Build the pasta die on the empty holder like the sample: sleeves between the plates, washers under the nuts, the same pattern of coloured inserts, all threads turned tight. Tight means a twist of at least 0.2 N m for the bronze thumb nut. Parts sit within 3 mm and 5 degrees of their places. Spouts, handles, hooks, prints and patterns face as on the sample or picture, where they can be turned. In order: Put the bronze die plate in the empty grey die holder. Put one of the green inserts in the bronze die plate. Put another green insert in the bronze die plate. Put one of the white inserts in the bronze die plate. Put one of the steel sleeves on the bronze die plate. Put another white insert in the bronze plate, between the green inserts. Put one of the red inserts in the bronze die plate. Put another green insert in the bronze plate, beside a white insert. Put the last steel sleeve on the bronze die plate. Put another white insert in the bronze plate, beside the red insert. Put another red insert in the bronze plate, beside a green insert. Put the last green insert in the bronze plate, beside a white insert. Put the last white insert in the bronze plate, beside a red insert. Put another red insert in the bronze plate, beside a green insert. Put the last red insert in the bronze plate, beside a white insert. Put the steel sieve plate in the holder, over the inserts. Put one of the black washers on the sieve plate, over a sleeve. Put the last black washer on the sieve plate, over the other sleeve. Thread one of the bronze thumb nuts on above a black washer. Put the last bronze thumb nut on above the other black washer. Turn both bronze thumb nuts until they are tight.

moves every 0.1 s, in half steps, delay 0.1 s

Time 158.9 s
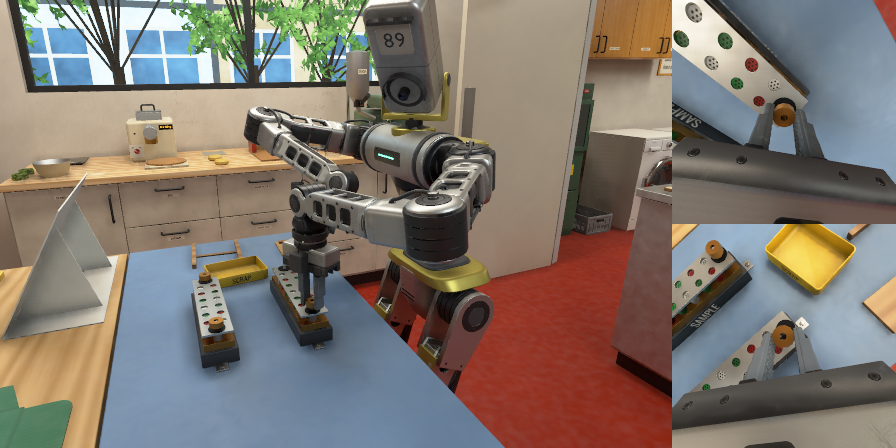C518 R467603503442581509517500599025e450530543 L484610451500600500578500437025e531551396

R492520500502500500500
R498516500
R500516500
R500516500
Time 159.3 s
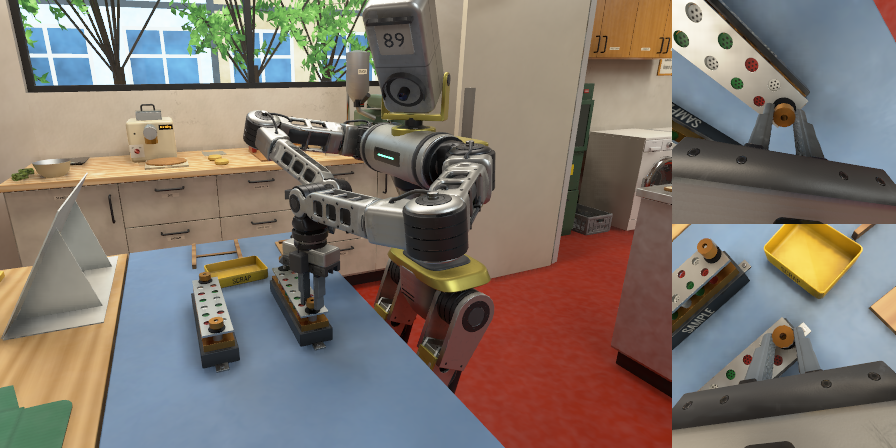C518 R465608503442581510517500599025e449533542 L484610451500600500578500437025e531551396

hold
hold
R500502500500500500510
R500500500500500500509
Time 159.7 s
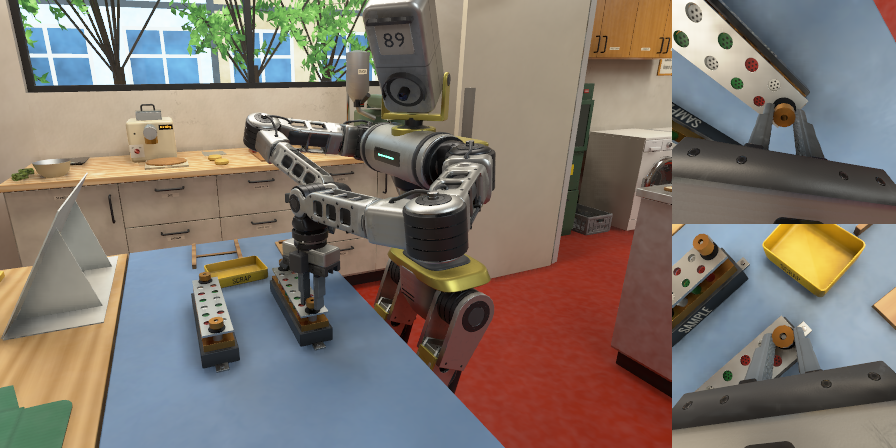C518 R465609503441580510517500599025e449533542 L484610451500600500578500437025e531551396

R500488500
R498476500500496498500
R493470494499476496500
R490470490500454492500
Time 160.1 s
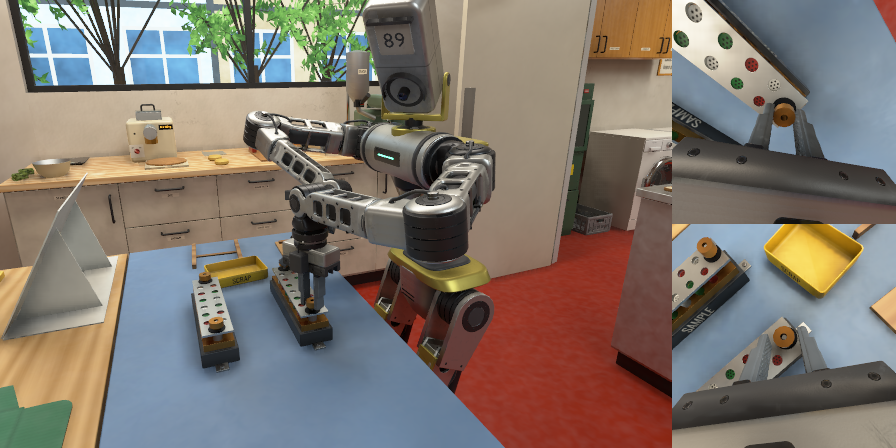C518 R465606503442581508513500599034e449530546 L484610451500600500578500437025e531551396

R487478487501440488500e492462574
R487486487501432486500
R490490488503428486500
R492492488507426487500
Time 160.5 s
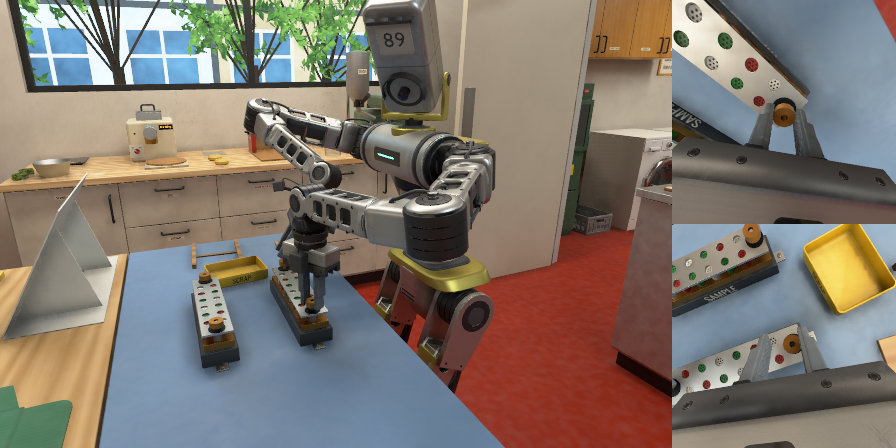C518 R462601500452586483466500594034e447524564 L484610451500600500578500437025e531550396

R494494490508426490500e507486577
R495496493508428490500e510488568
R497496495510428490500
R497498497512426492500e510490539
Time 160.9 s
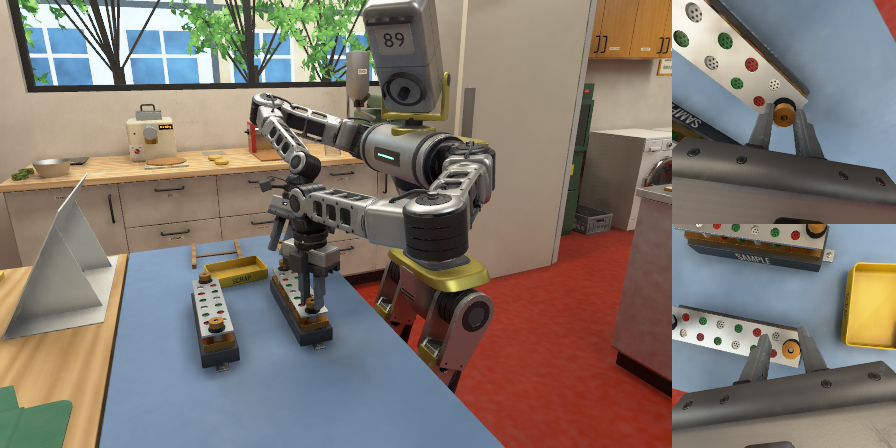C518 R461600499474591467422500562034e449522579 L484610451500600500578500437025e531550396

R498498498511426494500
R500498500511426496500
R500498502513426499500
R500500502515426499500
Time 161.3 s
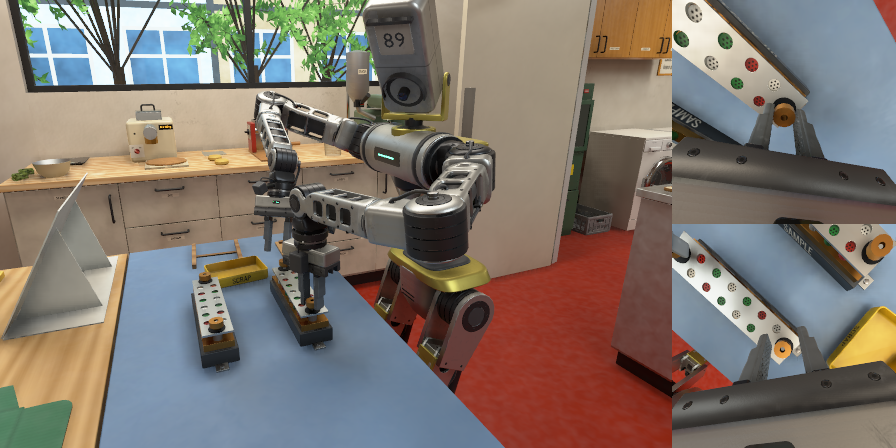C518 R461599498496594467401500511034e450522582 L484610451500600500578500437025e531551396

R501502504514426501500
R501502506513426505500
R501500506513426507500e495500478
R501500506511426507500
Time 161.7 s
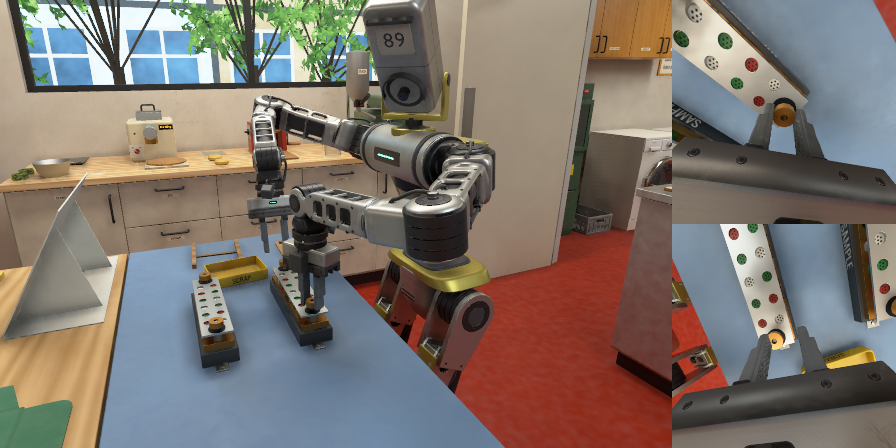C518 R461599500510597480410500457034e449524578 L484610451500600500578500437025e531551396

R500502508510428508500
R500504508510428510500
R500504508508426510500
R501504506506426511500e498496479
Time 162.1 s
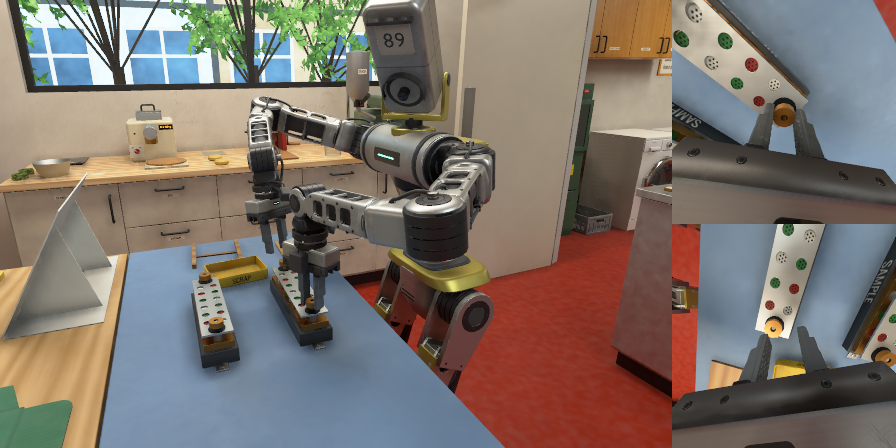C518 R461599501510599494446500416034e448525573 L484610451500600500578500437025e531551396

R501504506503428513500
R501506506503432513500
R501510506502446511500
R501510504501462506500
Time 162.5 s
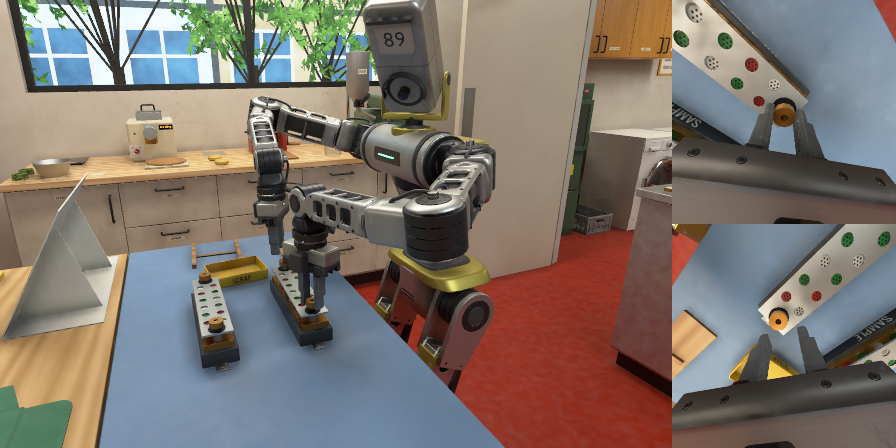C518 R462601503502600500496500400034e447524570 L484610451500600500578500437025e531550396

R502506502500480502500
hold
R500500500500500500500
hold
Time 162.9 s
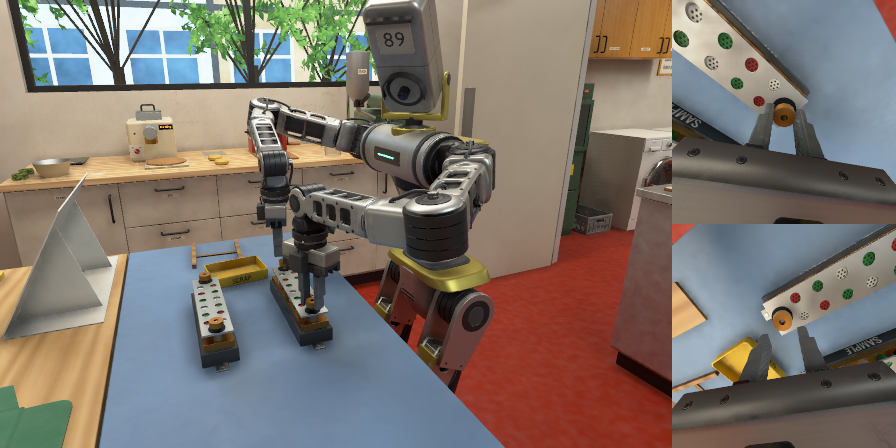C518 R462602503500600500510500400034e447525570 L484610451500600500578500437025e531550396

R500502500500500500506
R506512499
R514522501
R514528501e499506487
R508530500
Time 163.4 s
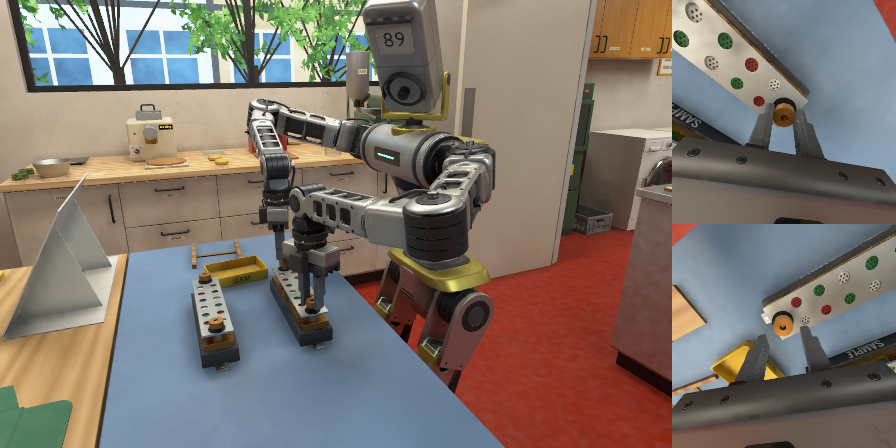C518 R464605503500600500510500400040e447526569 L484610451500600500578500437025e531550396

R504524499
R500518500
hold
R498502500
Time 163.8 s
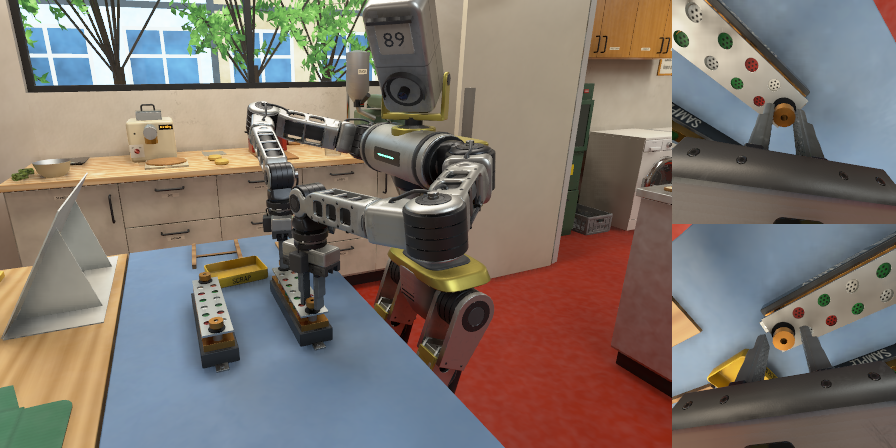C518 R465610503500600500510500400040e446528568 L484610451500600500578500437025e531550396

hold
hold
R500500500500522500460 L500506500500524500500
R500500500502548500500 L500506500500550500500
R500500500502574500500 L500506500500574500500
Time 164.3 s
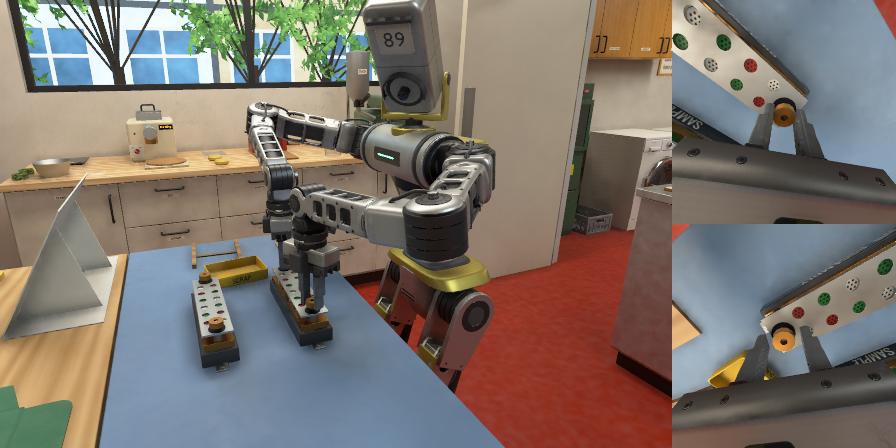C518 R465610503500600500498500400026e446528567 L484610451500600500569500428025e531550396

R500502500500592502500e503490497 L500506500500594498500
R500502500500600500500 L500506500500604498500
R500502500500602500500 L500506500500606500500
R500502500500604500500 L500506500500606500500e498492502
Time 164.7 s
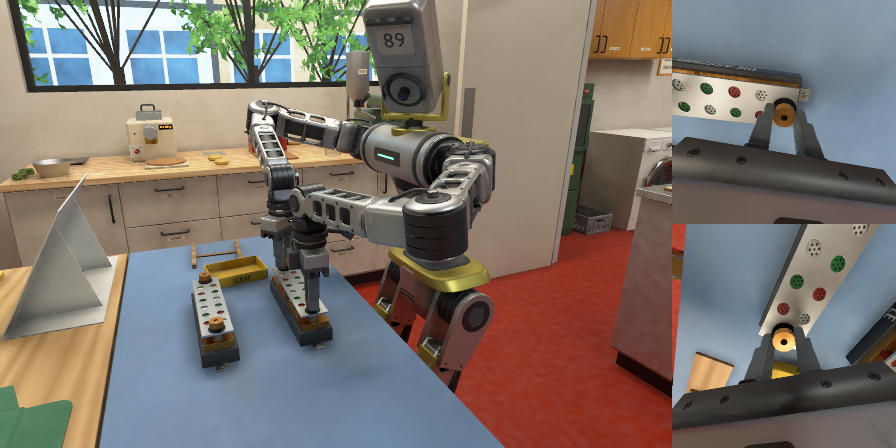C518 R465610503500600500434500425026e447527567 L484610451500600500506500400025e531550396

R500502500500604500500 L500506500500606498500
R500502500500602500500e503490497 L500506500500608498500
R500502500500602500500 L500506500500608498500
R500502500500604500500 L500506500500606498500
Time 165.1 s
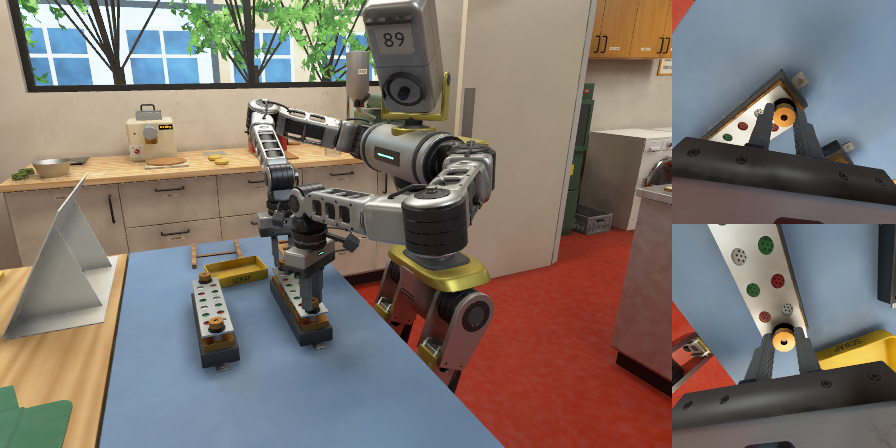C518 R465610503500600500400500493026e447525567 L484610451500600500432500427025e531549396

R500502500500604500500 L500506498500606498500
R500502500500602500500e503490495 L500506498500606498500e498492500
R500502500500602500500 L498506498500606498500
R500502500500602500500 L498506498500608498500
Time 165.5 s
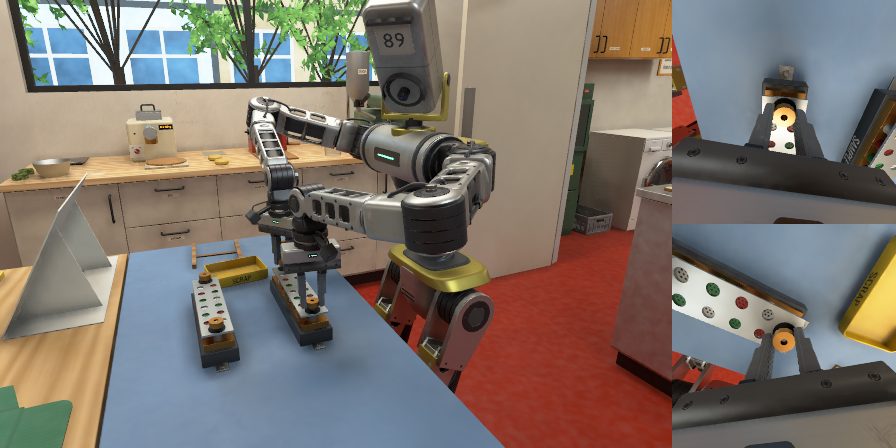C518 R465610503500600500425500566026e448523566 L485610451500600500400500497025e531547396

R500502500500602500500 L498506498500608500500
R500502500500604500500e504488493 L498506498500606500500
R500502500500604500500 L498506498500606500500
R500502500500602500500 L498506498500606500500
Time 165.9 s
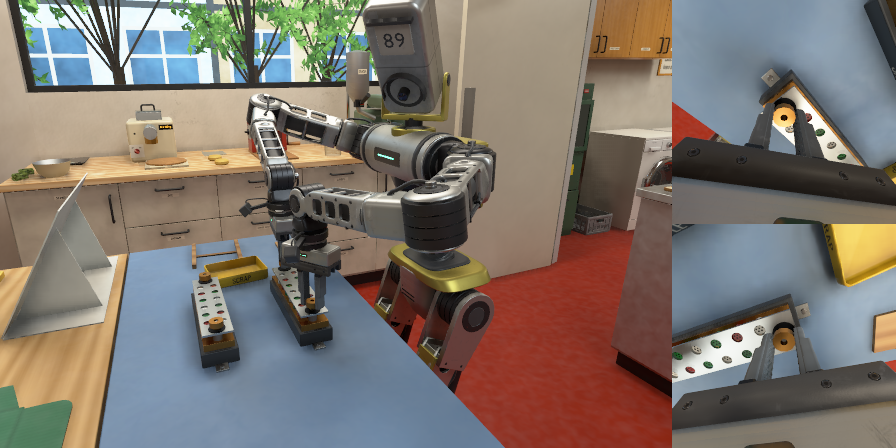C518 R465610503500600500494500600026e448521565 L485610451500600500429500570025e531547396

R500502500500602500500e504488493 L498506500500606498500e496492501
R500502500500604500500 L498506500500606500500
R500502500500596500500 L498506500500606500500
R500502498500558500500 L498506500500606500500
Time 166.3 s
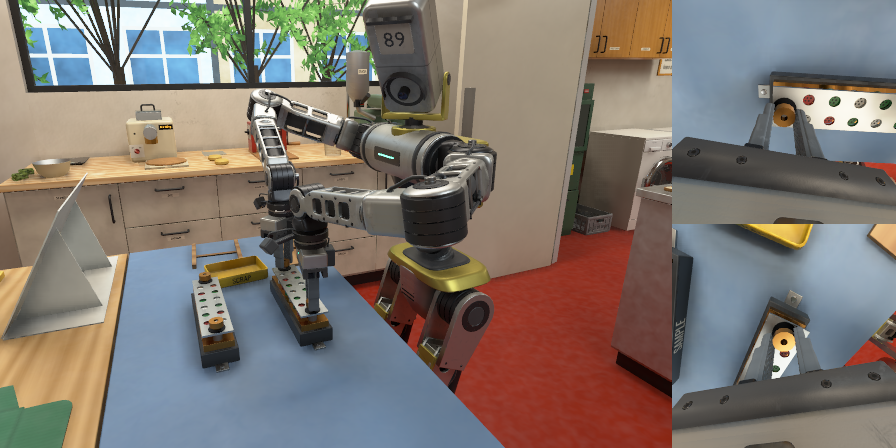C518 R465610503500600500566500575026e449519564 L485610451500600500501500600025e531545396

R500502498500520500500 L498506500500600500500
L498506500500562500500
L498506500500522500500
hold
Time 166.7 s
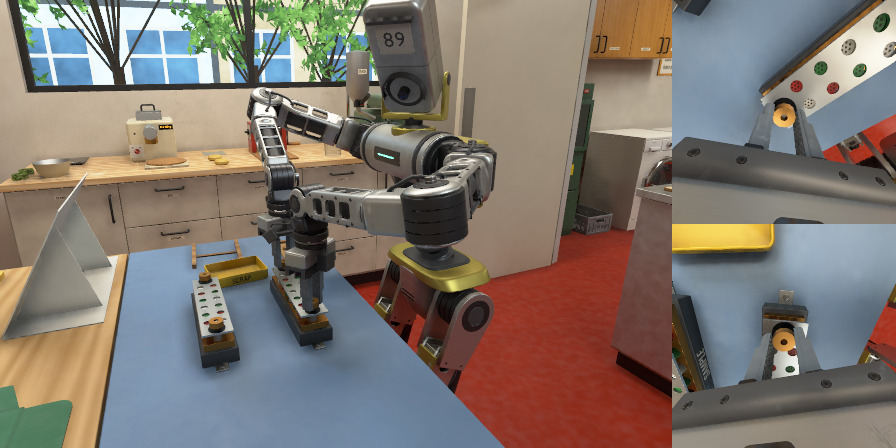C518 R465610503499600500578500563026e449519564 L485610451500600500555500584025e531545396

hold
R500502500500478500510 L498506500500480500510
R500502498500454500509 L498506500500454500509
R498500498500428500500 L498504500500428500500e495498503
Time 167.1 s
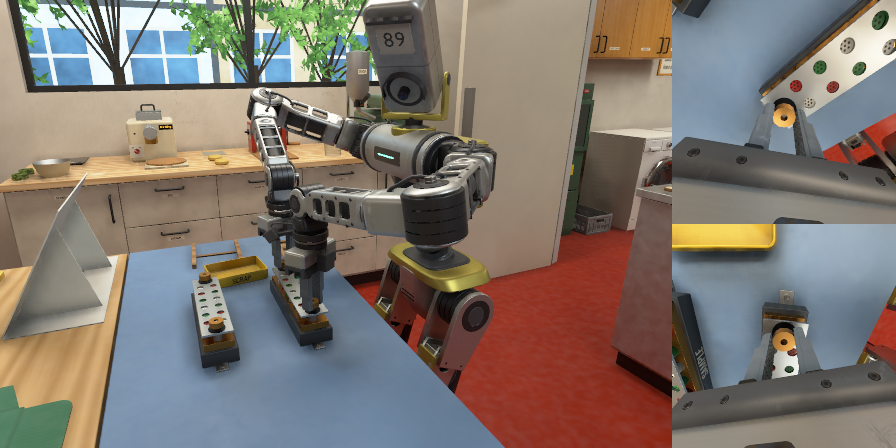C518 R465610503500600500570500571036e449519564 L485611451500600500546500589035e531546396

R498498500500408500500e499504504 L500500500500410500500
R500500500500400500500 L500498502500402500500
R500500500500398500500 L500500500500400500500
R500500500500398500500 L500500500500400500500
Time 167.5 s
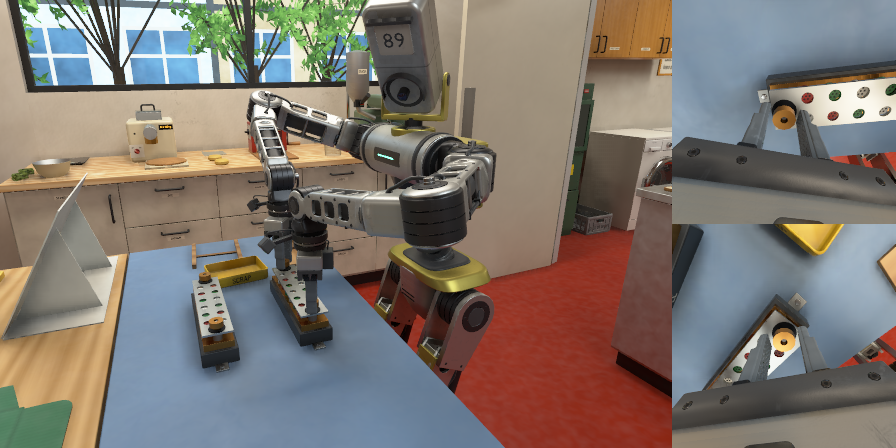C518 R465610503500600500509500600035e448521565 L484611451500600500479500598034e530546397

R500500500500400500500 L500500500500398500500
R500500500500400500500e497506503 L500500500500398500500
R500500500500398498500 L500500500498400500500
R500502500500398498500 L500500500498400500500
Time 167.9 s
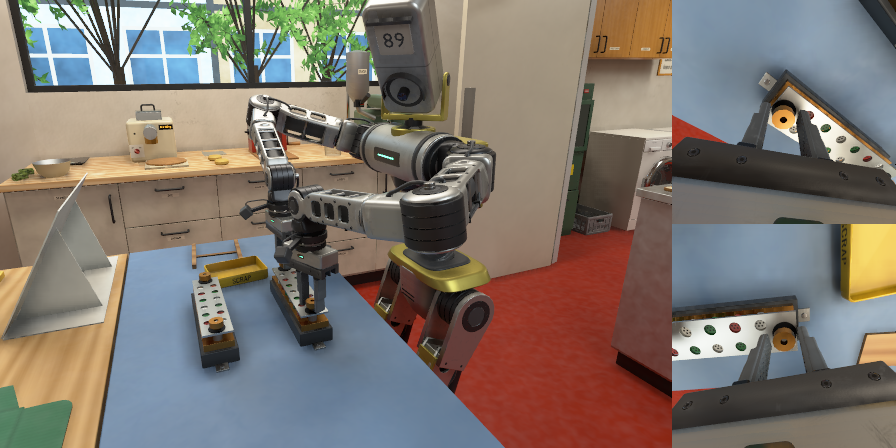C518 R465610503500600500437500577035e448523566 L484611451501600500417501555034e530548397

R500502500500400500500e499506504 L500502500500400500500e503500503
R498500500500400500500 L500502500500400502500
R500500500500398500500 L502500500500398502500
R500500500498400500500e499504504 L500500500500398500500
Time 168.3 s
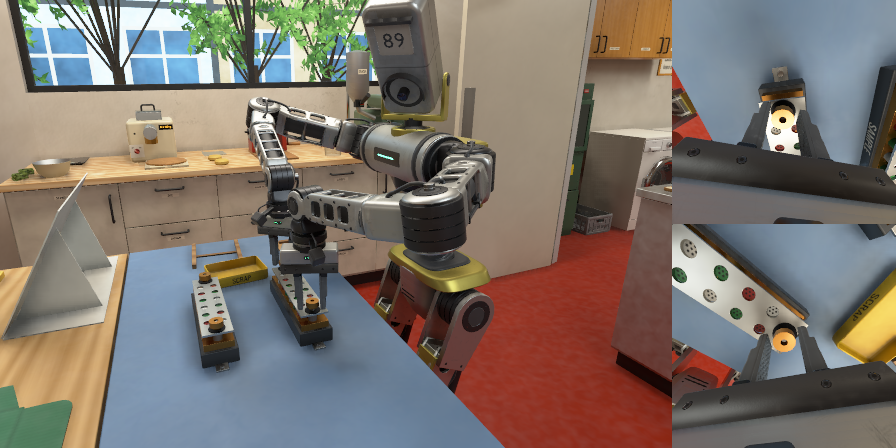C518 R465610503500600501401500511035e447525566 L484611451500600500402500482034e531548396

R500500500500400500500 L500500500500400500500
R500500500500398500500 L500500500500400500500
R500500500500398498500 L500500500500400500500e502500498
R500500500500400498500 L500500500500398500500
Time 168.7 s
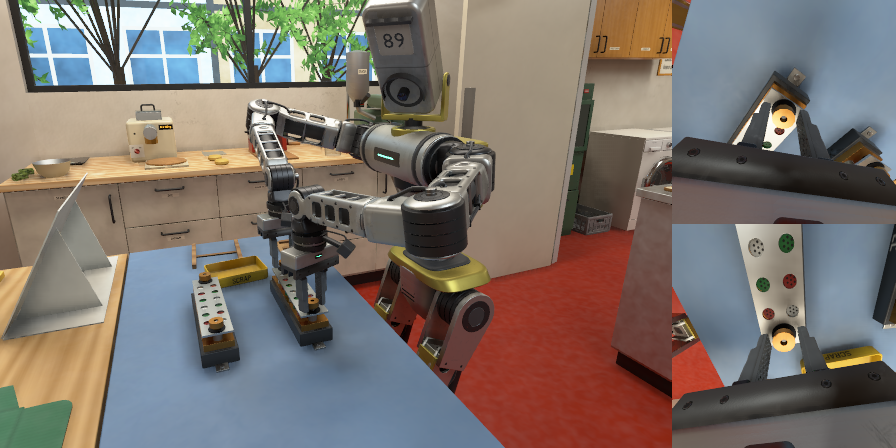C518 R465610503500600500421500439035e447527567 L484611451501600500442501419034e531549396

R500500500500400500500 L500500500500398500500
R500500500500398500500e500502500 L500500500500400500500
R500500500500398500500 L500500500498400500500
R500500500500400500500 L500500500498400500500
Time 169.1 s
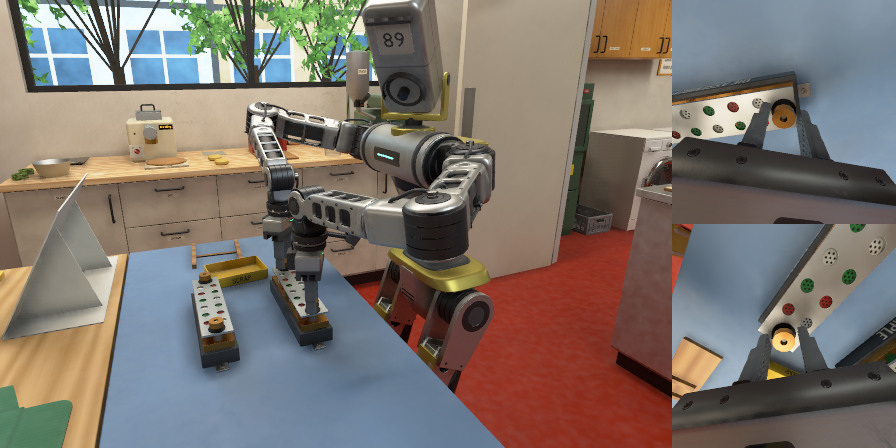C518 R465610503500600501486501401035e447528567 L484611451500600501515500401034e531551396

R500502500500400500500 L500500500500400500500e502500498
R500500500500398500500 L500500500500398500500
R500500500500398500500e500500500 L500500500500398500500
R500500500500400500500 L500502500500400500500
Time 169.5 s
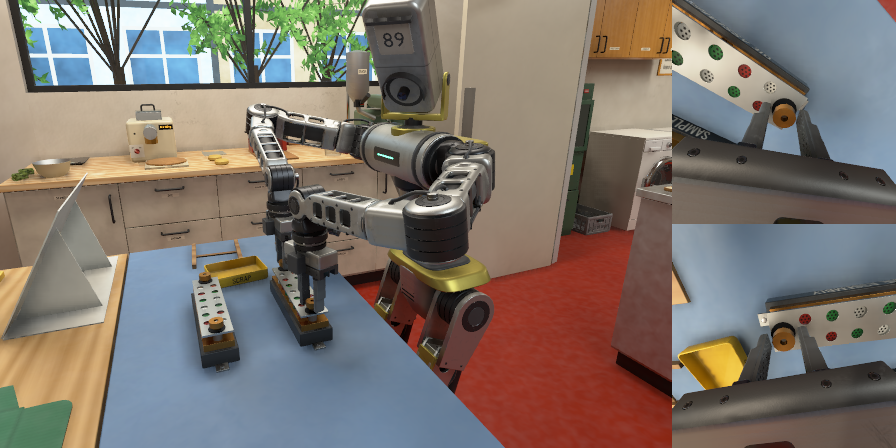C518 R465610503500600500559501420035e446529568 L484611451500600500580500440034e532551396

R500500500500400500500 L500500500498400500500
R500500500500400498500 L500500500498400500500
R500500500500406500500e500500500 L500500500500406500500e500502500
R500500500500442500500 L500500500500442502500
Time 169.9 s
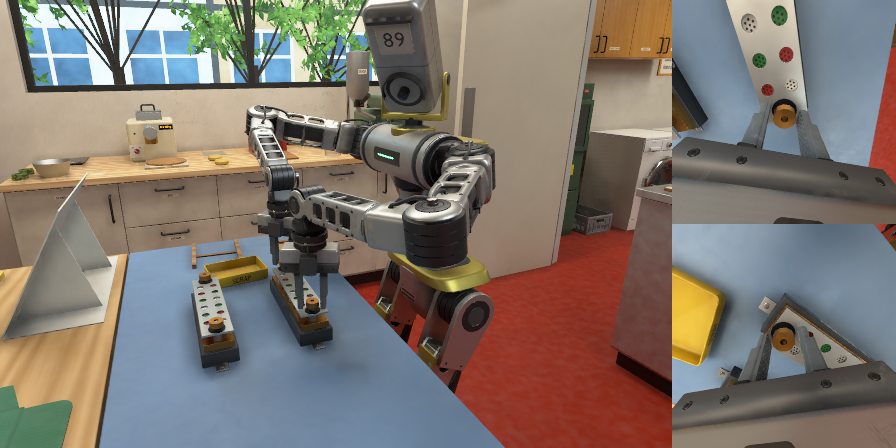C518 R465610503500600500598500482035e446530568 L484611451500600500599500511034e532553396

R500500500500480500500 L500500500500480500500
hold
R500500500500500500500 L500500500500500500500
R500500500
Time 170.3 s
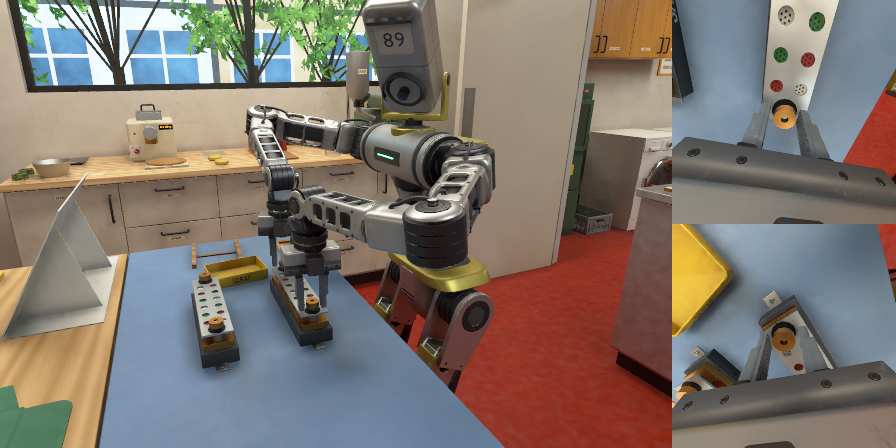C518 R465610503500600500600500500035e446530568 L484611451500600500596500528034e532553396

R500500500500504500465 L500500500500500500466
R500500500500522500500
R500500500500544500500
R500500500500570500500
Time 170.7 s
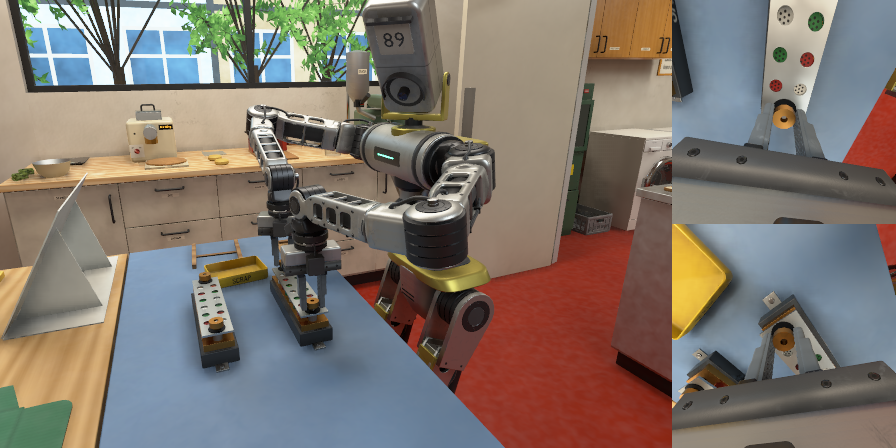C518 R465610503500600500599500488025e446530568 L485611451500600500596500528026e532553396

R500500500500590500500e501496496 L498500500500504500500
R500500500500600500500 L498500500500522500500
R500500500500602500500 L498500500500544500500
R500500500500602500500e503492497 L498500500500570500500
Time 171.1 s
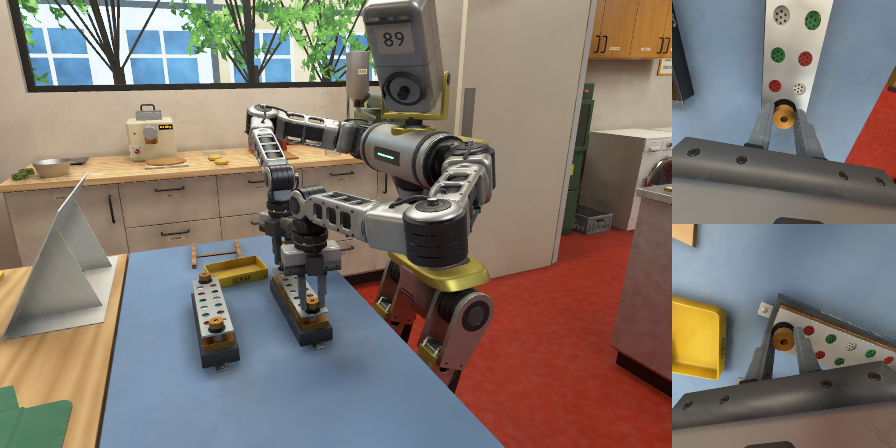C518 R465610503500600500569500428025e446529568 L485611451500600500599500517026e532552396

R500500500500600500500 L498500500500592500500
R500500500500600500500 L498500500500602500500
R500500500500602500500 L498500500500602500500e500490498
R500500500500602500500 L498500500500602500500
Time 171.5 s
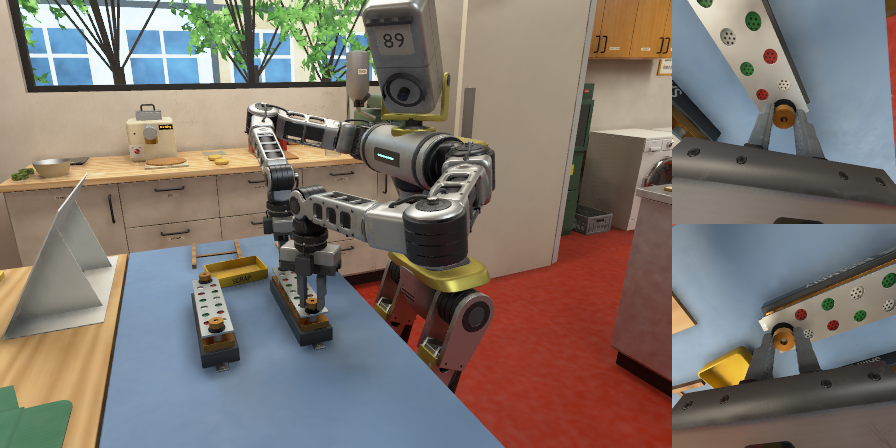C518 R465610503500600500500500400025e446528568 L485611451500600500587500451026e532552396

R500500500500600500500e503490495 L498500500500602500500
R500500500500600500500 L498500500500602500500
R500500500500602500500 L498500500500600498500
R500500500500602500500 L498500500500600498500e498492500
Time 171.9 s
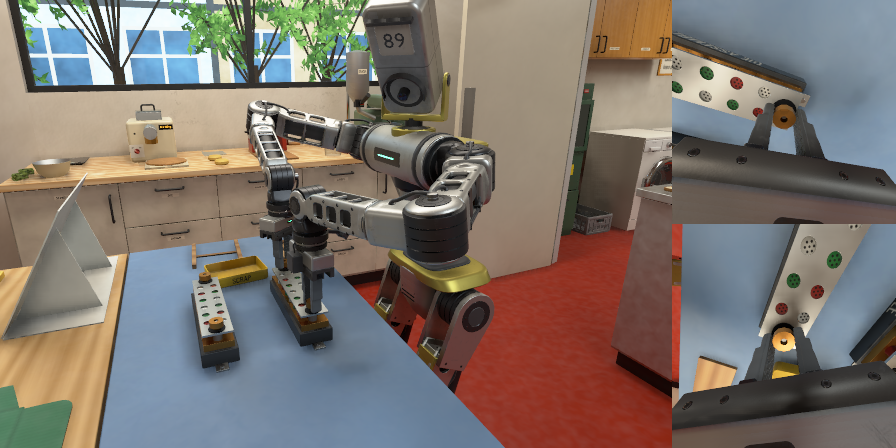C518 R465610503500600500430500429025e447527567 L484611451500600500528500404026e531551396

R500500500500600500500 L498500500500602500500
R500502500500600500500 L498500500500602500500
R500502500500602500500e503490495 L498500500502602500500
R500502500500602500500 L498500500502600500500
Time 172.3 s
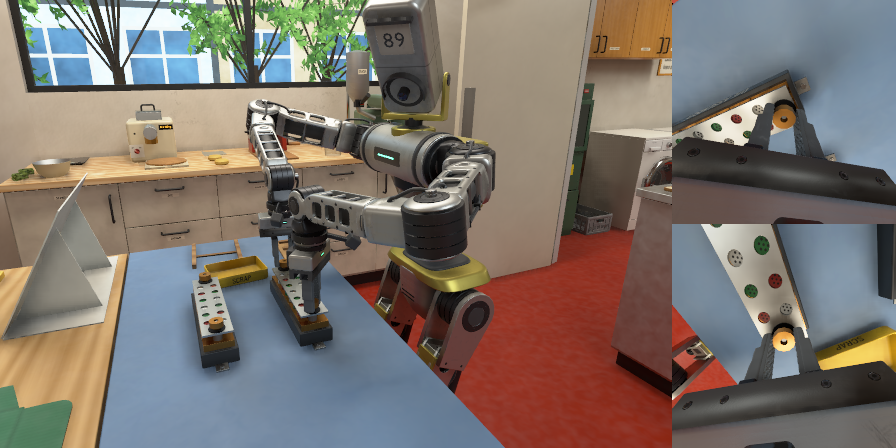C518 R465610503500600500400500498025e447525567 L485611451501600500453500412026e531550396

R500502498500602500500 L500500500500600500500e500490498
R500502500500602500500 L498500500500602500500
R500502500500600500500 L498500500500602498500
R500502500500600500500e503490495 L498500500500602498500
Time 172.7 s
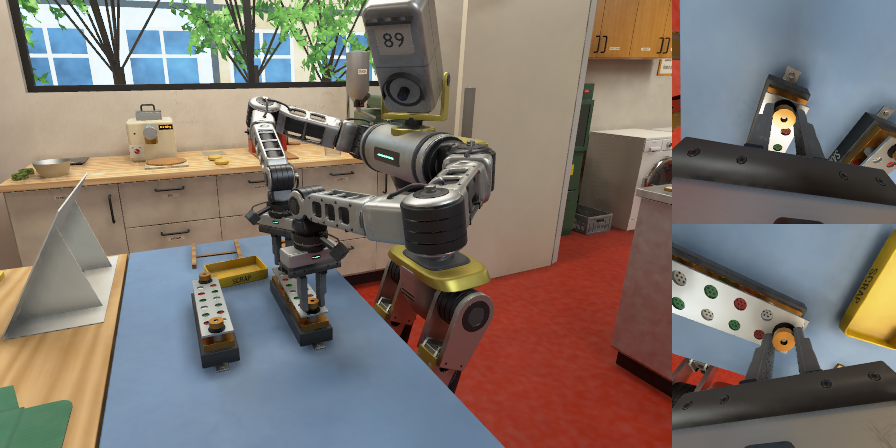C518 R465610503500600500427500568025e447524566 L485611451500600500405500470026e531548396

R500502500500602500500 L498500500500602500500
R500502500500602500500 L498500500500600500500
R500502500500600500500 L498500500500600498500e498490500
R500502500500600500500 L498500500500602498500
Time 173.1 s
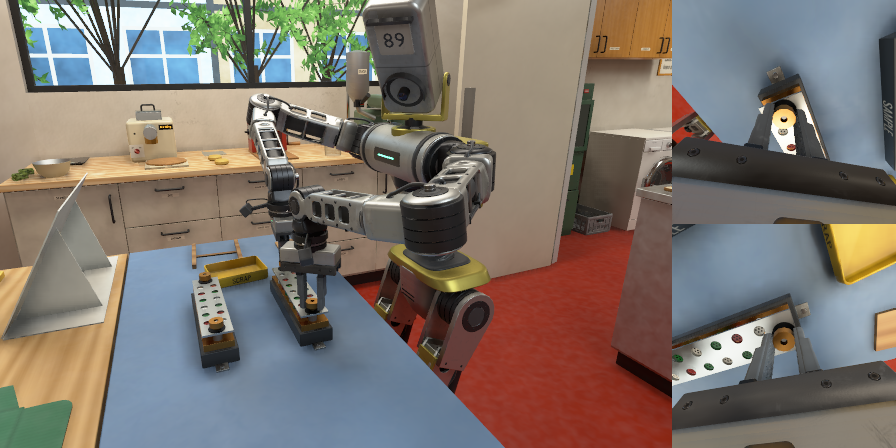C518 R465610503500600500495500600025e448522565 L485611451500600499410501544026e530547397

R498502500500602500500e504488493 L498500500500602500500
R498502500500602500500 L498500500500600500500
R500502500500594500500 L498500500500600500500
R500502500500558500500 L498500500500602500500
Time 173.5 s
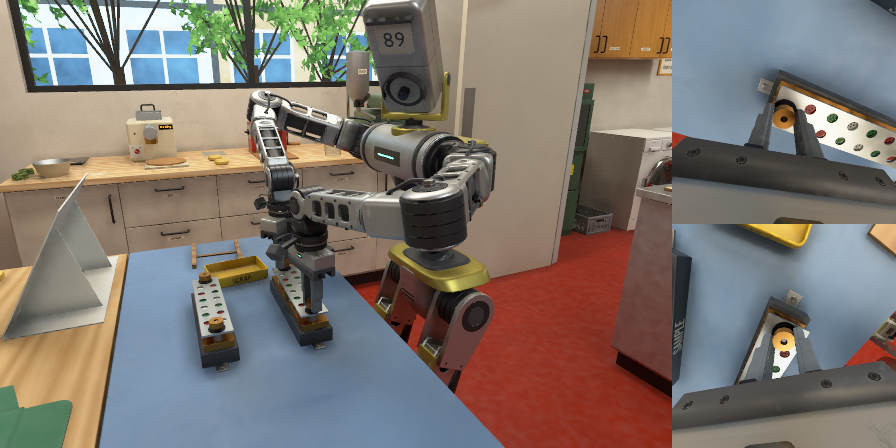C518 R465610503500600500566500575025e449520564 L485611451500600499467501594026e530546397

R500502500500520500500 L498500500500602500500
L498500500500602500500e498494502
L498500500500594500500
L498500500500558500500
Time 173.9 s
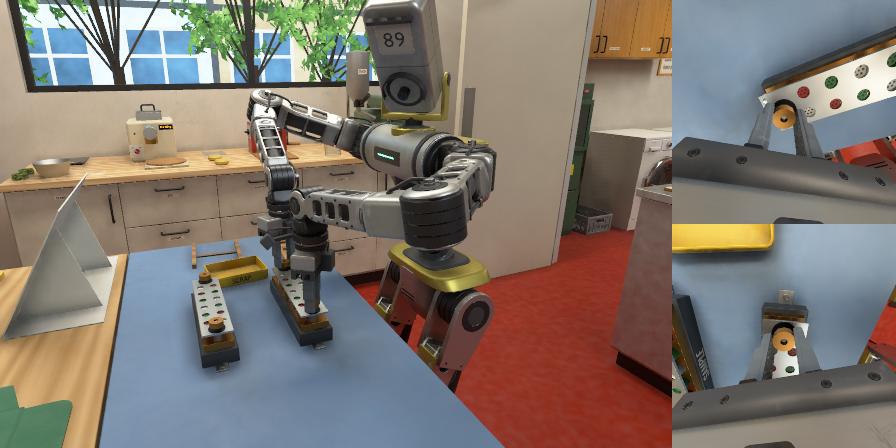C518 R465610503500600500578500563025e449520564 L485611451500600499542501591026e530546396

L498500500500520500500
hold
hold
R500502500500500500510 L498500500500478500510
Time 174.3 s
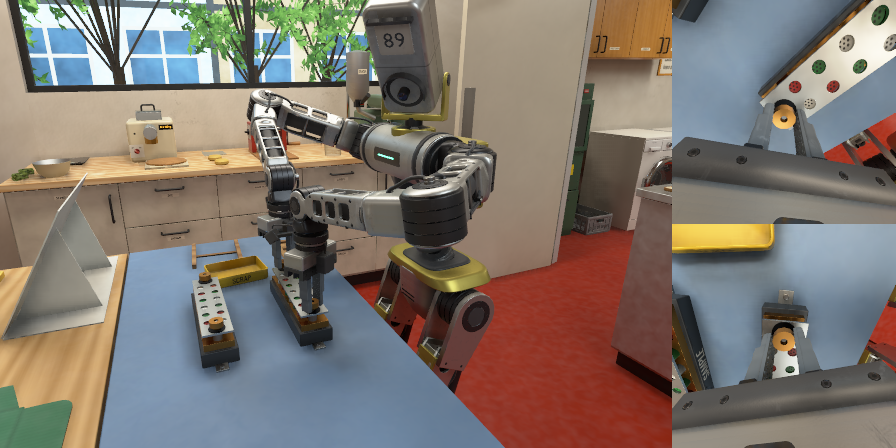C518 R465610503500600500578500563025e449520564 L485611451500600499557501582026e530546396

R500502500500500500509 L498500500500452500509
R498500500500498500500 L500500500500428500500
R500498500500494500500 L502500500500408500500e498496502
R500498500500478500500 L502502500500400500500
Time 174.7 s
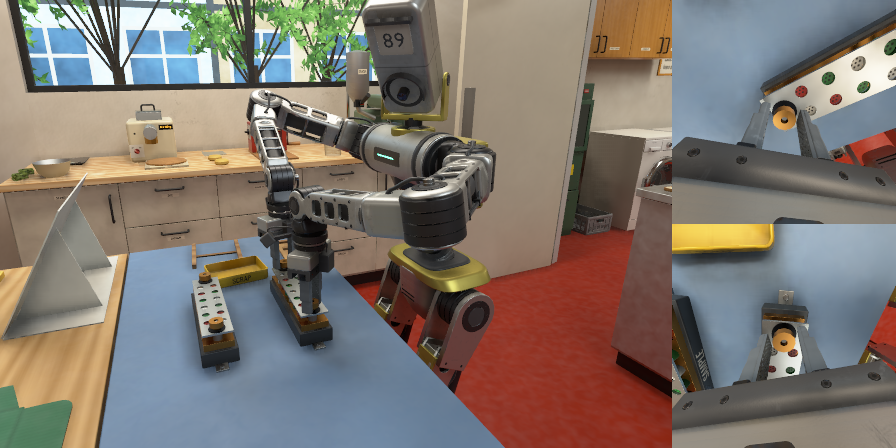C518 R465610503500600500578500563034e449520564 L484611451500600499518501598035e530546397

R500500500500456500500 L500500500500400500500
R500500498500430500500e500500498 L500500500500400500500
R500500500500410500500 L500500500500398500500
R500500500500400500500 L500500500500398500500
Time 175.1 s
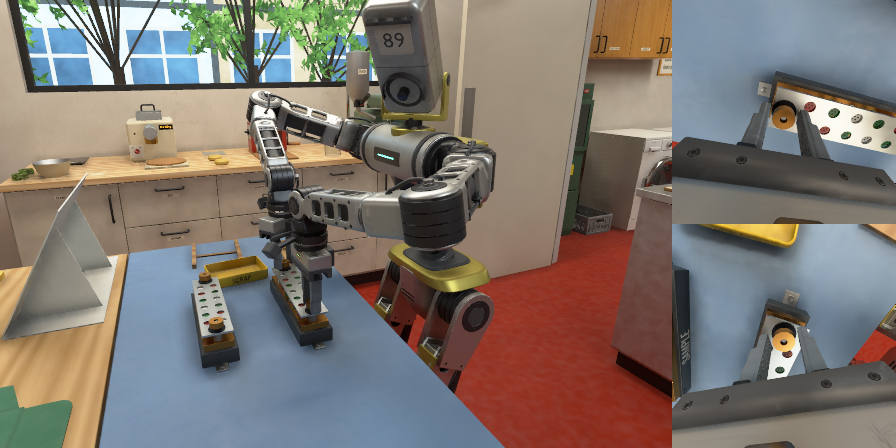C518 R465610503500600500545500589034e449520564 L484611451500600499445501583035e530547397

R500500500500398500500 L500500500500400500500
R498500500500400500500 L500500500500400500500e500498500
R500500500500400500500 L500500500500398500500
R500500500500398500500e497506503 L500500500500398500500
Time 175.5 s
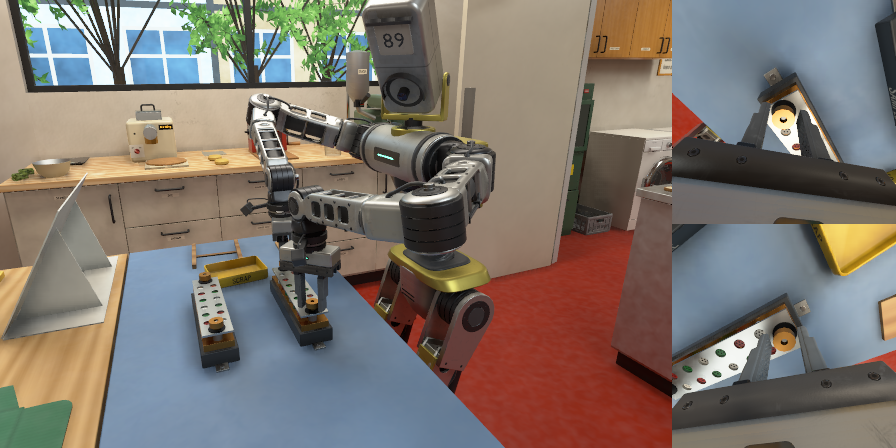C518 R465610503500600500471500596034e448523565 L484611451501600500402501521035e530547397

R500500500500398498500 L500500500500400500500
R500500500500400500500 L500500500500400502500
R500502500500400500500 L500502500498398500500
R500500500500398500500e500504502 L500500500500398500500
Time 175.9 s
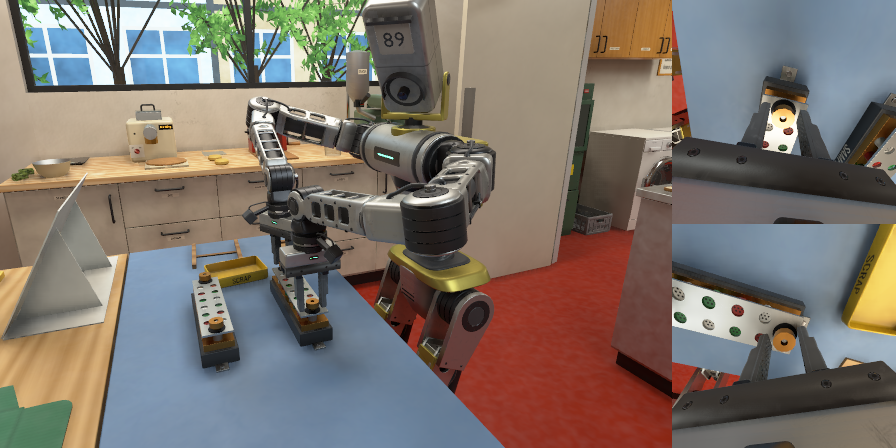C518 R465610503500600500412500548034e447525566 L484611451500600500415500447035e531549396

R500500500500398500500 L500500500500400500500
R500500500500400500500 L502500500500400500500
R500500500500400498500e500504502 L500500502500400500500e502500502
R500500500500400498500 L500500500498398500500
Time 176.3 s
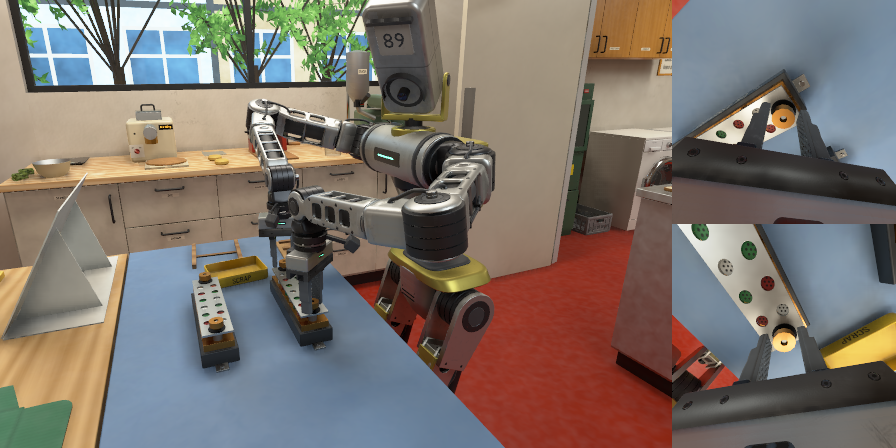C518 R465610503500600500404500473034e447526567 L485611451501600501476501403035e531550396

R500500500500398500500 L500500500498398500500
R500500500500398500500 L500500500500400502500
R500500500500400500500e500500500 L500500500500400502500
R500500500500400500500 L500500500500398500500
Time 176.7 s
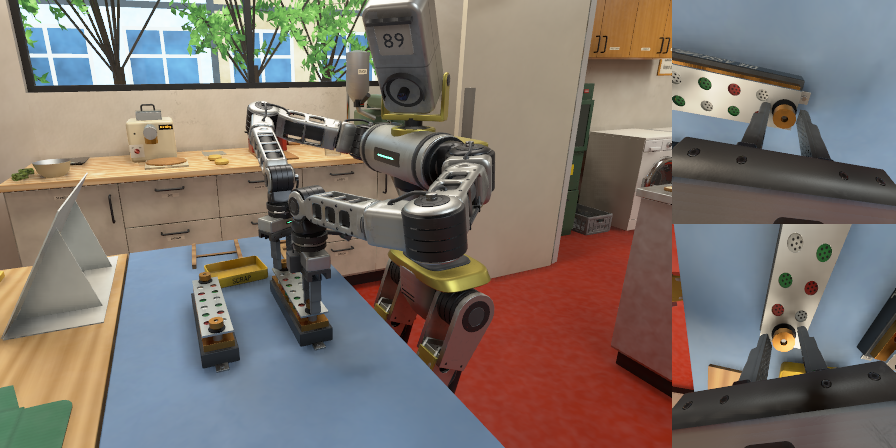C518 R465610503500600501450501413034e447527567 L484611451500600500551500414035e532552396

R500500500500398500500 L498500500500398500500e498500502
R500500500500398498500 L498500500500400500500
R500500500500398498500 L500500500500400500500
R500500500500400500500e500500500 L500500500500398500500
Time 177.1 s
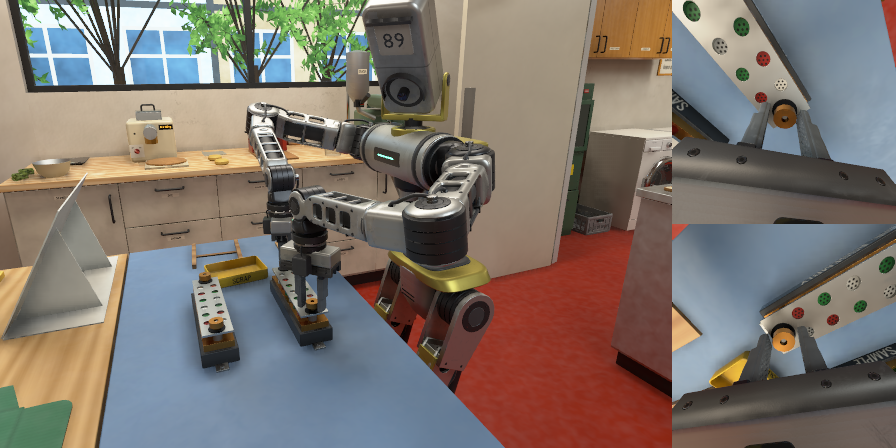C518 R465610503500600501525501403034e446529567 L484611451500600500596500474035e532552396

R500500500500400500500 L500500500500406500500
R500500500500398500500 L502500500500442500500
R500500500500398500500 L500500500500480500500
R500500500500400500500e500502502
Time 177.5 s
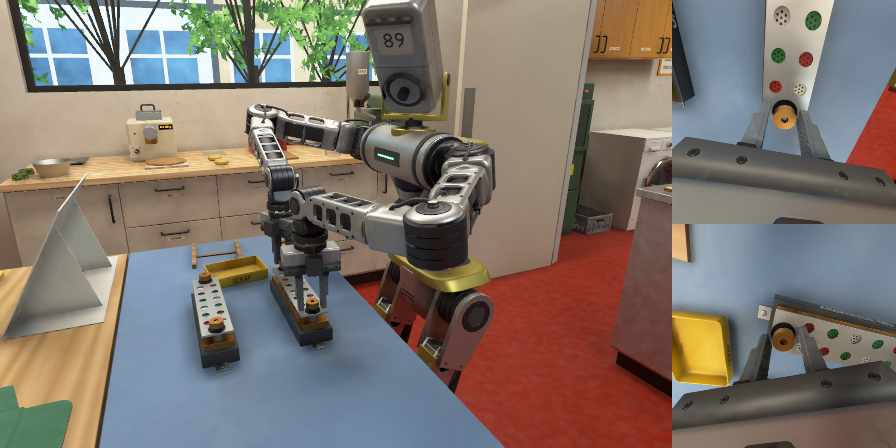C518 R465610503500600500585501448034e446530568 L484611451500600500596500528035e532554396

R500500500500406500500
R500500500500442500500
R500500500500480500500
hold
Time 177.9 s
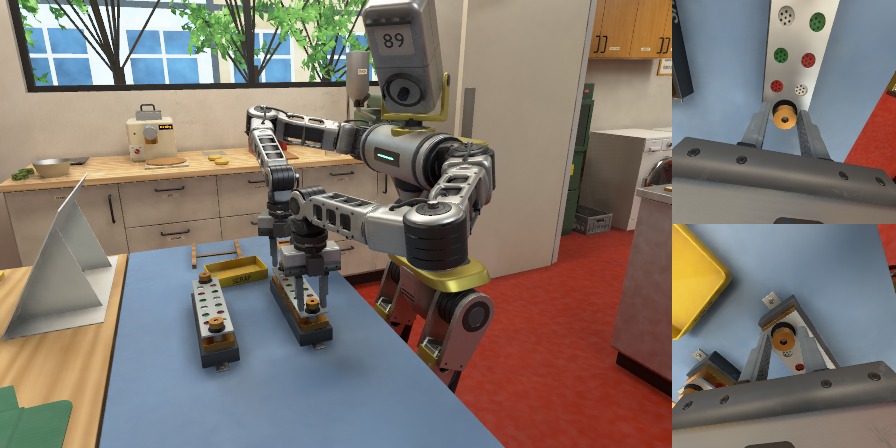C518 R465610503500600500600500500034e446530568 L484611451500600500596500528035e532554396

hold
R500500500500522500466 L500500500500500500465
R500500500500548500500
R500502500500572500500e500494498
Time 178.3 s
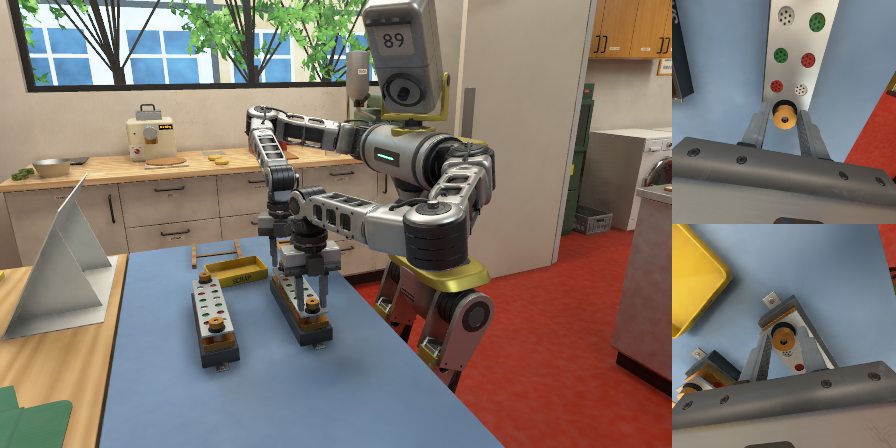C518 R465610503499600500599501489026e446530568 L485611451500600500596500528026e532554396

R500502500500590500500 L498500500500504500500
R500502500500600500500 L498500500500522500500
R500502500500602500500e500496498 L498500500500544500500
R500502500500600500500 L498500500500570500500
